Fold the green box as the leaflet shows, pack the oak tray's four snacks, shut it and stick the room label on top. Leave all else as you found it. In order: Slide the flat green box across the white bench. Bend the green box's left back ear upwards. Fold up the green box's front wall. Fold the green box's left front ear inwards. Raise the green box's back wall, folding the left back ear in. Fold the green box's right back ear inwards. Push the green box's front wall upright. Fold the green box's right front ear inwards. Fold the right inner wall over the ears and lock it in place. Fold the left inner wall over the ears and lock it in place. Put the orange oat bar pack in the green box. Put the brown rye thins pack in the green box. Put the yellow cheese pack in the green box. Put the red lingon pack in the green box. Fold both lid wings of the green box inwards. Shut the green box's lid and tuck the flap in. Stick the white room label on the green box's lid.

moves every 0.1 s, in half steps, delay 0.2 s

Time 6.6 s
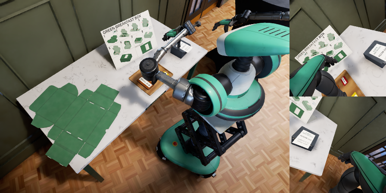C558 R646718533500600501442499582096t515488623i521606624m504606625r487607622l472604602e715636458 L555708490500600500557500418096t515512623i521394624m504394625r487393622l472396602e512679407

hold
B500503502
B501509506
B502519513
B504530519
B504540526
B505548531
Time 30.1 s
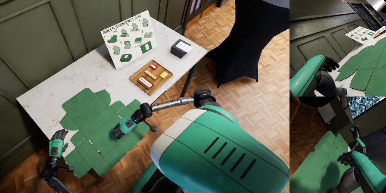C558 R480757353475595517424492435086t515496624i521597625m504597625r487598622l473596606e588715386 L396760344501571571500571429062t515492625i521415626m504415625r487414622l472412610e459723248

R502530500
R500516500
R500514500
R500514500
R502514500 L502500500
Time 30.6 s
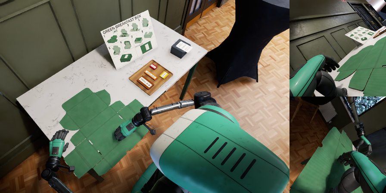C558 R480766353475595517425492435087t515496624i521597625m504597625r487598622l473596606e589717384 L396760344500571571500571429062t515492625i521415626m504415625r487414622l472412610e459723248

R502512500 L509500509
L520500520
Rt501501500 L529500529
L531500531
R500494500 L522500524
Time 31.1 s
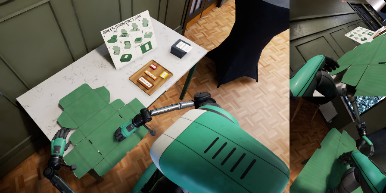C558 R480768353475595517424492435086t514496624i521597625m504597625r487598622l473596606e589718384 L399760347500571570500570429062t515492625i521415626m504415625r487414622l472412610e461725248

R500484500t502500500
R497476506498500500500
R491476513498500496500
R477476534495500488500
R459476558490502481500t499500500 Lt501499500
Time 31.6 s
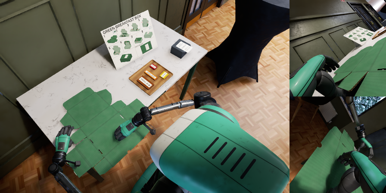C558 R479764355476596516424492435086t516496624i521597625m504597625r487598622l473596606e588716385 L402760350500571571500571429062t515492625i521415626m504415625r487414622l472412610e462726249

R449488575486502477500
R447508578486500477500 L500500500
R463518556488500483500
R483520528
R499518506
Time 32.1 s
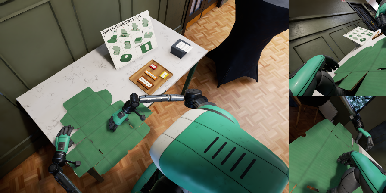C558 R469763370493600506423498436086t515496624i521597625m504597625r487598622l473596606e572715387 L402760350500571571500571429062t515492624i521415626m504415625r487414622l472412610e462726249

R502518500
R502518500
R500518500
R502518500
hold
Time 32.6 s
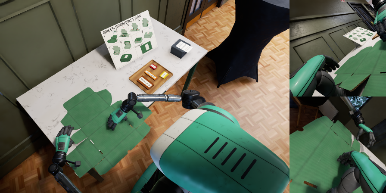C558 R469766371493600506423498436087t515495624i521597625m504597625r487598622l473596606e571716386 L402760350500571571500571429062t515492624i521415626m504415625r487414622l472412610e462726249

Rt500502501
Ri500501500
Rt500503501
Lt500499499
Rt501503500
L498500502
hold
Ri500501500
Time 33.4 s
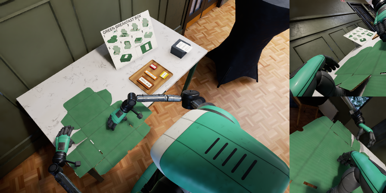C558 R469766371493600506423499436087t515495624i521597626m504597625r487598622l473596606e571716386 L402760350500571571499571429061t515492624i521415626m504415625r487414622l472412610e462726249

Rt501504501 L498500502t500499501
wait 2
R502520502t501504501 L513484509490506499500i500503499m500504500r500504500l500502500
R502522502 L528466519480512500500t500499500i500504500m500505500r500505500l500503500
Ri500502499 L537454531478512502500t501500500i500504500m500505500l500503499
Rt501505501 L538458538482510502500i500505500m500505500r500505500l500503499
L541466546484508500500t501494500i500502500m500501500r500505500l500506500
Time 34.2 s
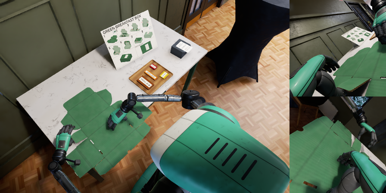C558 R469766371493600506423499436087t515495624i521597626m504597625r487598622l473596606e571716386 L406755352504576564495564424058t514492624i521418625m504419625r488418622l472415610e460724246

L543476552486506499500t502480498i500508499m500503499l500505500e483480512
Ri500501500 L545494554486504501500t503464493i500515497m500507498
Rt501506501 L545508554486506501500t504459488i499520495m500510497
Rm500500501 L543526552486506501500t500508502i500495501m500499501r500499500l500499500
L539536546486506501500t499526506
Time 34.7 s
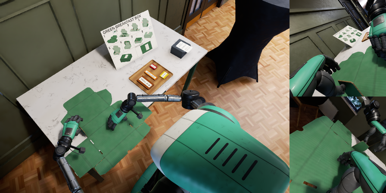C558 R469767371493600506423499436088t515495624i521598625m504598625r487598622l473596606e571715386 L417750363506584553490554416024t516468621i521432624m504426624r488423622l472422609e457720250

L525542534488504501500t498528507
Rt500506501i500500501 L516540521490504501500t499510501
Ri500499500 L507538513492502501500t500500499
Rt500507501 L503528508494502501500
L494492497502500500500
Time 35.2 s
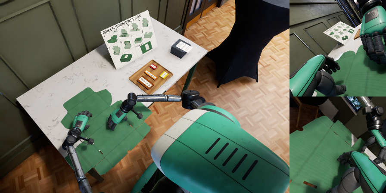C558 R469766371493600506423499436088t515495624i521599625m504598625r487598622l473596606e571715386 L425759371507590544485545412046t515484625i521424625m504423625r488423622l472421609e458719258

Ri500499500 L482450484510496499500
L470428465516494498500
Rm499499501 L465428449516494496500
Rt500508502 L477436428510500497500
Ri500499501 L500444414506504497500e491494406
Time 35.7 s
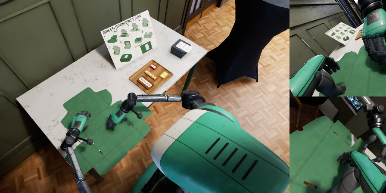C558 R469766371493600506423499436087t515495624i521598625m504598625r487598622l473596606e571715386 L422751367506587549488550414045t515483624i521424625m504423625r488423622l472421609e456719250

L537468410504504500500
Rt500508501 L568494415506502499500
Rt500504501l499502499 L589512421508502497500
Rt500507501i500497500m500498500 L591516423508502497500
Rt500512502i500494501m500496500 L589518423510502497500
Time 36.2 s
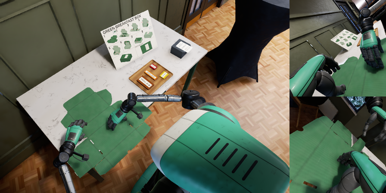C558 R469766371493600506423499436087t515496625i521597626m504597625r487598622l473596606e571715386 L429741346507583555487555418045t515483624i521423625m504423625r488423622l472421609e460721224

Rt500517502i500492501m500495500 L589522423510502497500e558490398
Rt500516502m500496500 L591528425510500497500
Rt500515502i500493501 L591532427510500497500
Rt500513501m500499500 L592540431512500497500
Rt500511501i500494501 L590550437514500497500
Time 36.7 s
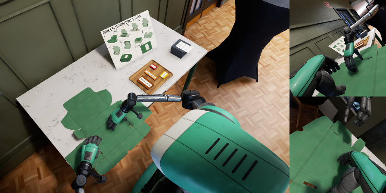C558 R469766371493600506423499436085t515496625i521597626m504594625r487598622l472598605e571715386 L452746326509578562489563423045t515483624i521423625m504423625r488423622l472421609e476719199

Rt500510501i500495500 L585566445514500497500
Rt500509501i500496500m500501500 L578580456516498496500
Rt500507501i500497500 L560598478518498496500e617540525
Rt500506501i500498501 L545602504516496496500e585546548
Rt500505501m500502501 L519568528510498499500
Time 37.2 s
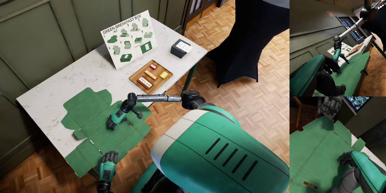C558 R469766371493600506423499436085t515495624i521597625m504594625r487598622l472598605e571715386 L473760312509569572491572432045t515483624i521423625m504423625r488423622l472421609e507725194

Rt500504500i500499500 L498526544
Rt500503500m500502500 L483498550
L483494548
L489496531
Rt500503501
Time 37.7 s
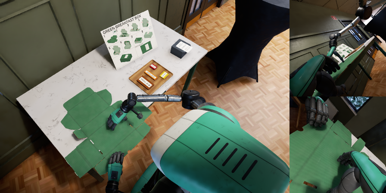C558 R469767371493600506423499436086t515495624i521597625m504595625r487598622l472598605e571716386 L475770320509564576492577436045t515483624i521423625m504423625r488423622l472421609e509733204

Ri500500501
hold
hold
L498474500
Rt500504501 L498446500496502498500
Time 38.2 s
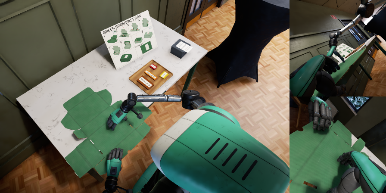C558 R469766371493600506423498436086t515495624i521596626m504597625r487598622l472598605e571716386 L475770323509564576492576436045t515483624i521423625m504423625r488423622l472421609e508733205

Rt500505501i500499500m500499500 L493430507492506501500e442470465
Rt500506501 L486430517490508501500e417468474
Rt500507501i501497500 L475434529488506501500e403470489
L467442537484506502500t498495500e394472506
L460454548482508504500e388472525
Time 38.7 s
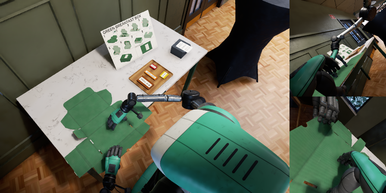C558 R468766371493600506423499436086t515496624i520597626m504596625r487598622l472598605e571715386 L473757324511568572489573432049t516487624i521423625m504423625r488423622l472421609e494727199

Rt500505500i501498500 L455466553478508504500t497493500e392476543
L449482557476506504500t497491500e407482557
Rt500504500i501499500 L447494557474506505500t497490500e426494568
Rt500503501m500500501 L449506557477506506500t496490500e443500576
Rm501500500 L453516555477506506500t496490499
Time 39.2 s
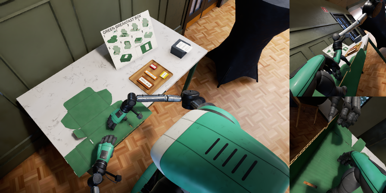C558 R468767371493600506423499437086t515495624i520597625m504597625r487598622l472598605e571715386 L464748335513580558483560422049t517487625i521423625m504423625r488423622l472421609e469722210

L464522544482506506500t495491499
L476522526488504503500t494494499
L499506492502500500500
Rt500502500 L512484461514496497500t495498499
L514484434520494496500t495500499
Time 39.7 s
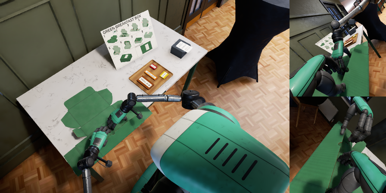C558 R468767371493600506423499437086t515495624i520597625m504596625r487598622l472598605e571716386 L456752344512589545477546414041t516479625i521423625m504423625r488423622l472421609e463722221

Ri500500501 L503494425520496494500t497503500
L490508423518498494500t498505500
L478514422516502494500t499505500
Ri501500500 L465520425514508497500t500505500
L451520430512516497500
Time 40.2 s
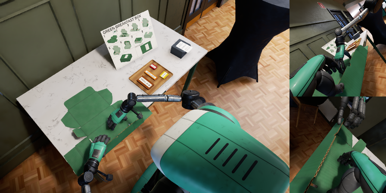C558 R469766371493600506423499437086t515496624i520597626m504597625r487598622l472598605e571716386 L456749328513580558482560422041t512480624i521423625m504423625r488423622l472421609e473719203

L445522433512520495500t501503500
L448520437510518495500
L466514459506512497500t501501500
L486506483
Lt501499500
